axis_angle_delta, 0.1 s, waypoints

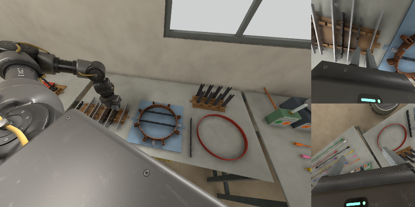R 418 -476 460, 0 0 -100, 0 100 0, 110. L 335 473 93, 1 0 -100, 32 -95 0, 18. Base. Head 30 53. Camera 114 37 691, 52 30 -80, 50 -87 0

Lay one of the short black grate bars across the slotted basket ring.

right position: 0.0 0.0 0.0
left position: -0.3 0.9 -0.2; rotation: 0.05 0.27 0.96 0.1
base: 0.0 0.0 0.0
head: -0.4 -0.1
